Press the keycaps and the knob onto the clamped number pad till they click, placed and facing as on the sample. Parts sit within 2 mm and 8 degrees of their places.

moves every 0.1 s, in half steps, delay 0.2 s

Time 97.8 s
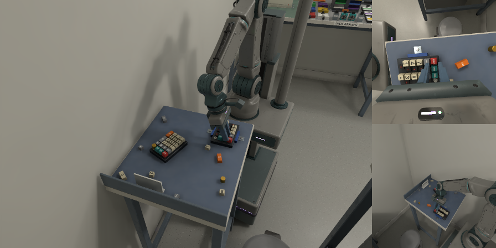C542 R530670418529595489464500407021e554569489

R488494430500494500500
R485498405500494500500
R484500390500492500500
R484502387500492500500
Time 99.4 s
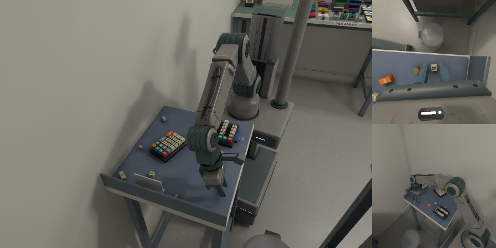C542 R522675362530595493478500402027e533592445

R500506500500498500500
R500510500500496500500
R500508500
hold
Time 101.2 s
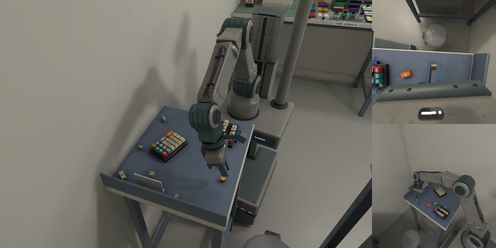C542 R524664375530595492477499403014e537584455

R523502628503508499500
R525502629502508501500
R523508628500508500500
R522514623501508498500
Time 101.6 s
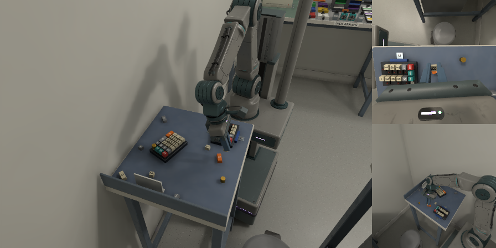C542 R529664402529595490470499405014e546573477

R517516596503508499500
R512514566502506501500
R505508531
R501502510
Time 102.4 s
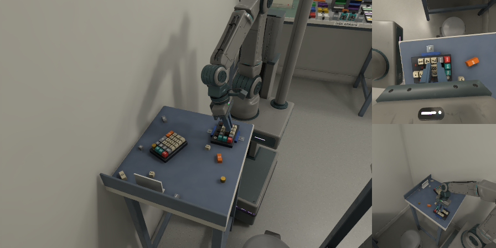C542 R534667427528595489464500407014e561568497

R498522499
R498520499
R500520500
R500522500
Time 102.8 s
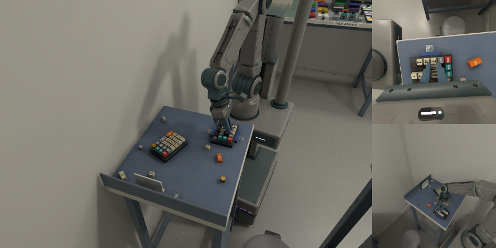C542 R533671427529595489464500407014e559568496

R500522500
hold
R500510500
R500498500
R500494500
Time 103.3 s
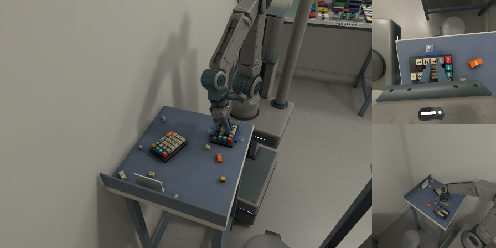C542 R533671427529595488464499407013e559568495

hold
hold
R500494500500500500510
R500494500500500500507
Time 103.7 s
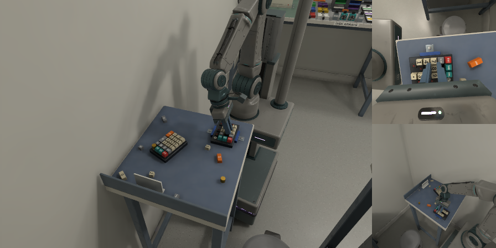C542 R534671427528595489464500407014e559569496

hold
hold
hold
hold
R500486500
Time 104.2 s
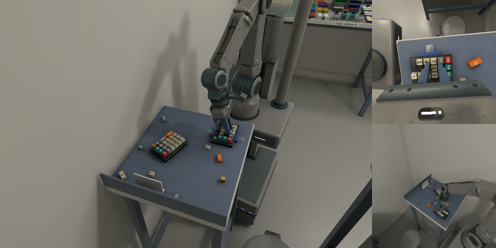C542 R533670427528595489464500407021e559568496

R497472498500502500506
R479474488500512500500
R458486472500526500500
R425494450501544498500
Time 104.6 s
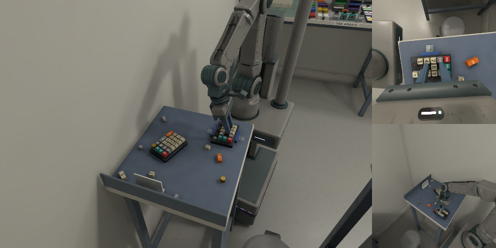C542 R533667427528595488463500407027e560568497

R399496432500556500500
R381500422500562500500
R380502421499562502500
R379500422499564502500
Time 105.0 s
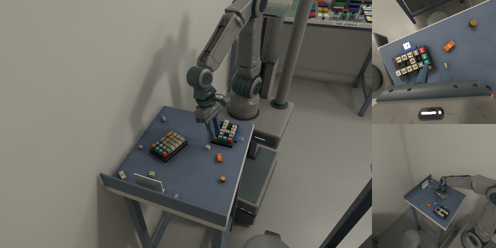C542 R516665415523595480435500424027e553569490

R378500424499564502500
R378502424497564501500
R379506422497564501500
R379522422500564500500
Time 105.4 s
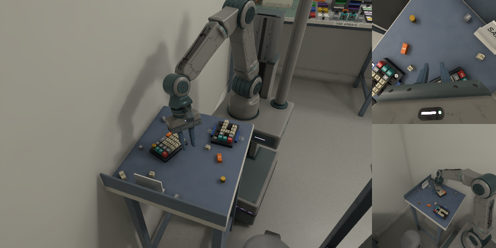C542 R490665399512595472408500461027e540574477

R383540427500562500500
R409548443499550502500
R439540461499536502500
R469522481499520502500
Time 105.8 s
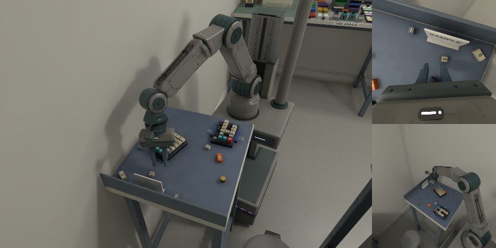C542 R466671384499595470400501505027e527584462

hold
hold
hold
R501506498
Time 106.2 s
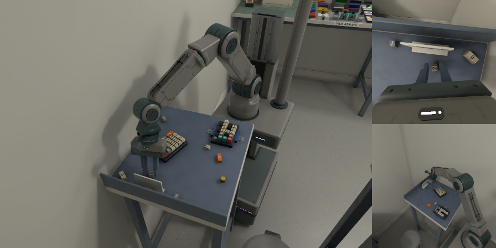C542 R460675381495595470401500517027e524590455

R498510499
hold
hold
hold
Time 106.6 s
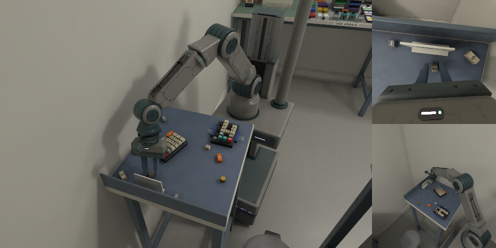C542 R460677380495595470401500517027e523590455

R500500500500498500473
hold
hold
hold
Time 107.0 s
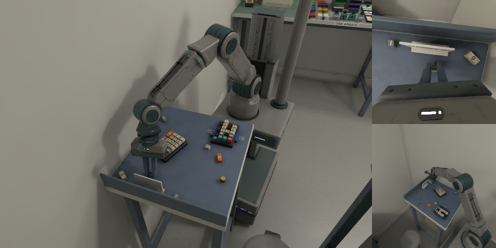C542 R460677380495595470401500516014e523590455

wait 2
R500460500
R502426504500504500500
R517428515500514500500
R536460526500528500500
R563482547502548501500
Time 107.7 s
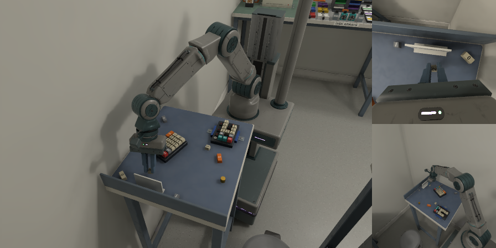C542 R460669381495595469401500517014e525588457

R588492567502562501500
R601498577502568501500
R601502580500570500500
R600502582501570498500
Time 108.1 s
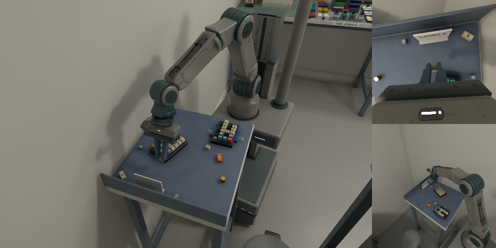C542 R472663390485595473412500547014e539578465

R600500582503570499500
R601500580502570501500
R603500581502570501500
R604500584500570500500
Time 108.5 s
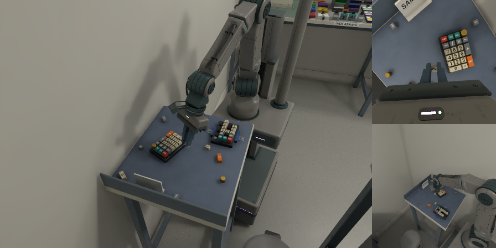C542 R494663407474595483445500584014e555570482

R603500581501572498500
R603506581503572499500
R599514576502568501500
R578516561502556501500
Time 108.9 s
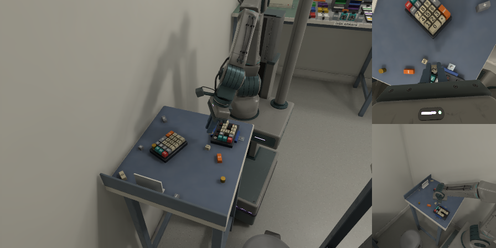C542 R515664424469595497493501600014e559568500

R554512542501542498500
R528508519501524498500
R510502506
hold
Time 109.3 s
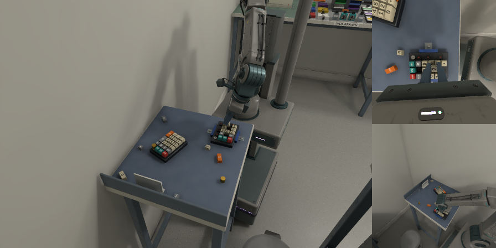C542 R532667437470595510533500595014e561568508

hold
hold
R503512499
R503522499
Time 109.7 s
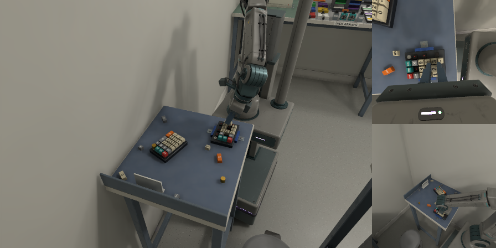C542 R533667438471595511536500593014e561568508

R503522499
R500518500
R500520500
R500522500
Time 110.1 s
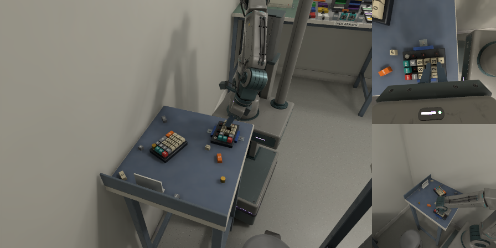C542 R534671438471595511536500593014e561568505

R501522498
R501520498
R501508498
R500496500
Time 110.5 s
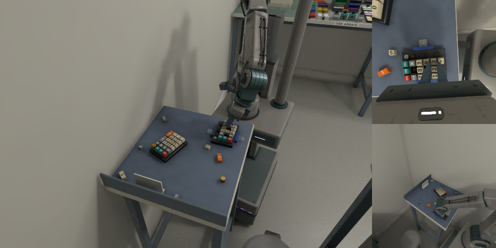C542 R534671438470595511536500593014e561568504

R500494500
hold
hold
R501494498500500500510
R501494498500500500507
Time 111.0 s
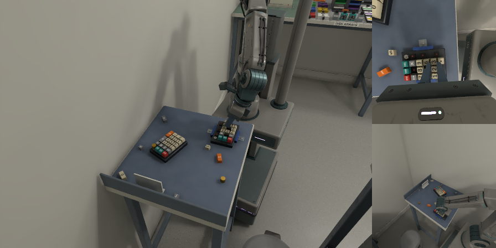C542 R534671438471595511536500593014e561568505

hold
hold
hold
hold
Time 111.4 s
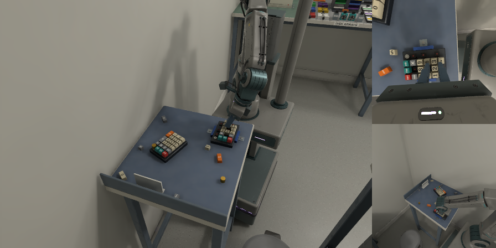C542 R534670437471595511536500593021e561568505

R499484502e491500511
R497472501500500500506
R480474498500502500500
R457484490500504500500
R421494480500506500500
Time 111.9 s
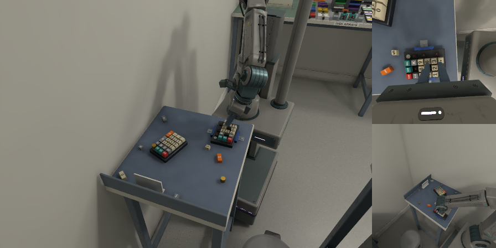C542 R533667437471595511536500593027e560568507

R393498473500508500500
R378500471500510500500
R376500470500510500500
R375500471500510500500
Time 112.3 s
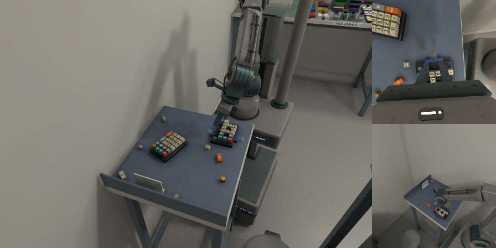C542 R522665435472595512539500592027e559568501

R374502469500510500500
R373502470500508500500
R373500470499508502500
R374500469499510502500
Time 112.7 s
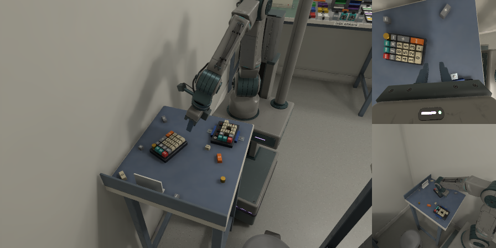C542 R492665427473595515547499588027e555570482

R374506469499510502500
R374524469500508500500
R380542470500508500500
R407546476499508502500
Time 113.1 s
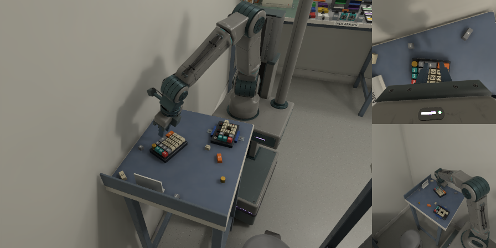C542 R466666421474595517553500585027e545578463

R437540485499506502500
R469522493
hold
hold
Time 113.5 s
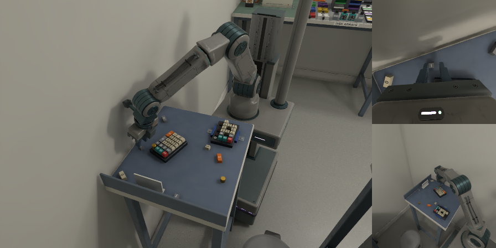C542 R446674416475595518557499582027e531589451

hold
R501506498
R501512498500498500500
hold
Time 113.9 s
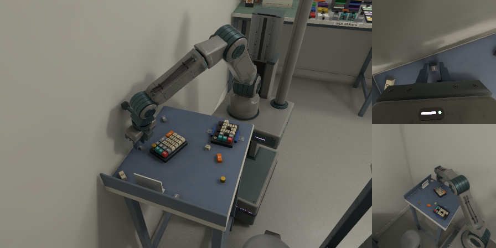C542 R445675416475595518557500582027e530590450

hold
hold
R500500500500500500473
hold
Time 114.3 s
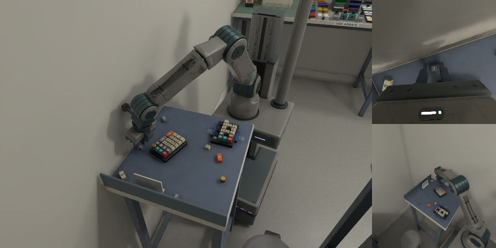C542 R445677416475595518557500582027e529590450

hold
hold
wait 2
R500468500
R502438501
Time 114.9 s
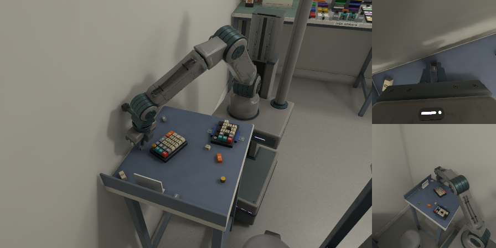C542 R445677416475595518557500582014e529590450

R520440505500498500500
R544466508500496500500
R579486512500492500500
R605494516500490500500
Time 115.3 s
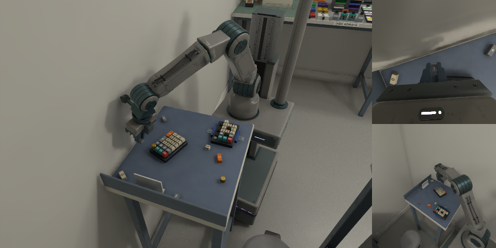C542 R447667416475595517556500583014e532587452

R621498519500490500500
R624500519500490500500
R624500519501490498500
R623500521501490498500
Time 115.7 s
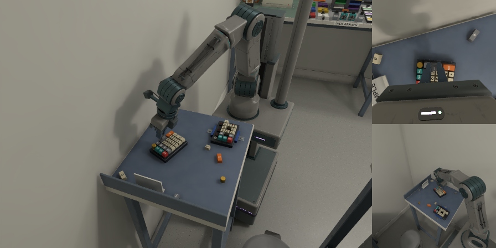C542 R470666420473595515550501587014e545578463

R623500521501490498500
R623500521500490500500
R622504518500490500500
R616506516501490498500
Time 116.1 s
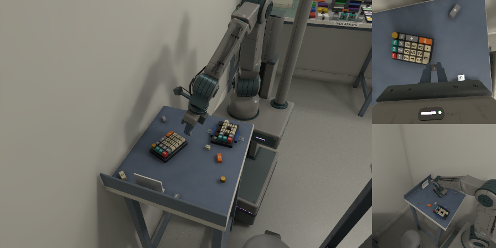C542 R496666424472595513543500590014e556571479

R591506513501492498500
R561506511501494498500
R530504504
hold
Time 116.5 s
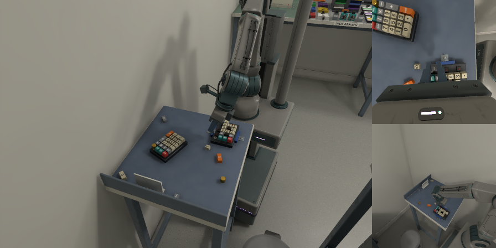C542 R517667427471595511537500593014e559568493

R501500498500500500500
hold
hold
R498510499
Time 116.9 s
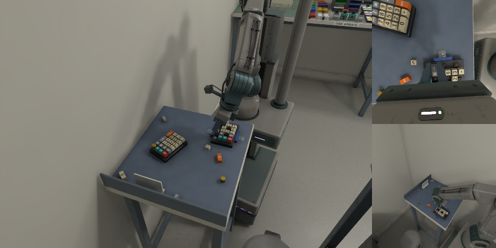C542 R520668428471595511536500593014e559568494

R501520498
R501524498
R500520500
R500520500
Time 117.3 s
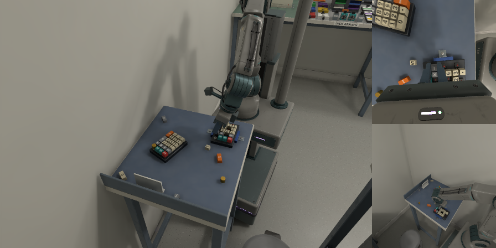C542 R520670427471595511536500593014e560568493

R500524500
R500524500
R500522500
R500510500
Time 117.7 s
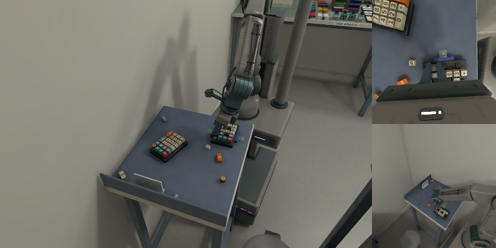C542 R520671428471595511536500593014e560568492

R500498500
R500496500
hold
hold
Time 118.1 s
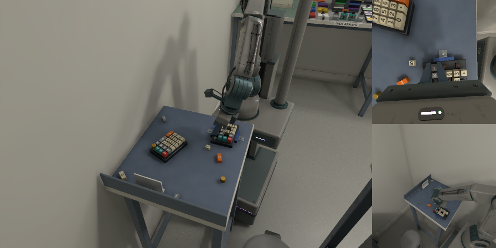C542 R520671428471595511536500593014e560569492

R500496500500500500510
R500496500500500500507
hold
hold
hold
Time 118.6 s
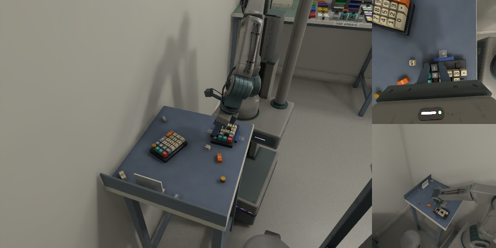C542 R520671427471595511536500593021e560568492

hold
R500484500
R501470491500496500525
R498474445500478500500
R497490396500460500500
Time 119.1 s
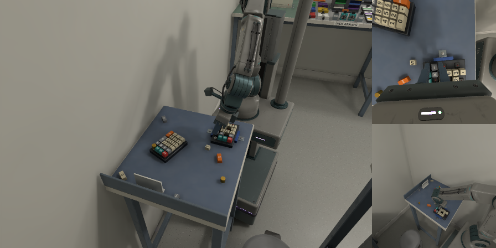C542 R520669427471595511536500593021e560568493

R499518366500450500500
R498536375500450500500
R499544420500468500500
R498538468
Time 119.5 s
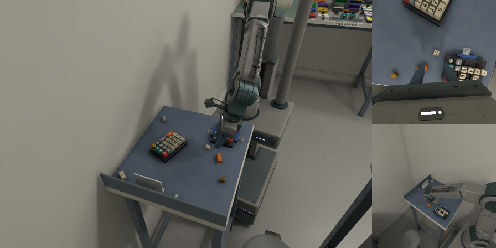C542 R520669406469595503508500600046e560570482

R499522497
hold
hold
hold
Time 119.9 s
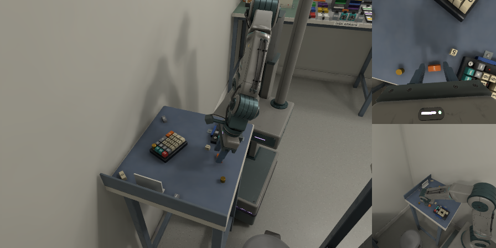C542 R520675399469595500499500600046e561573471

R500506500500498500500
R503510499
R502508501
hold
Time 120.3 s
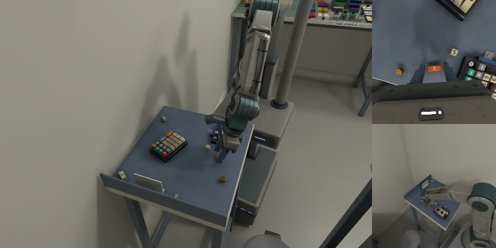C542 R520676399469595499498500600046e561573471

hold
R500500500500500500460
R500500500500500500460
R500500500500500500460
